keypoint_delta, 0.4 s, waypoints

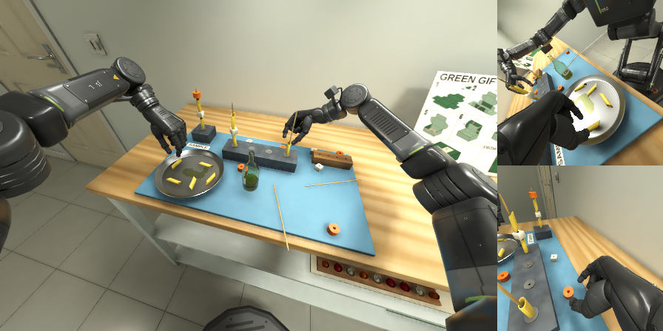R 158 347 501, -47 84 -27, -50 0 87, 19, tips 15 23 125, 15 70 126, 6 44 74, -10 40 67, -21 39 60. L -228 338 401, -3 100 -6, -93 0 37, 9, tips 15 -29 124, 15 -64 125, 7 -44 74, -9 -40 66, -21 -39 60. Base. Head -8 35. Camera 407, 2 70 71, 100 -2 0

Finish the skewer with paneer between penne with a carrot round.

R487526491500500496496499504t500500500i500500500m500500500r500500500l501500500 L499500500508501498500500501t500500500i500500500m500500499r500500500l500500500 B500500500
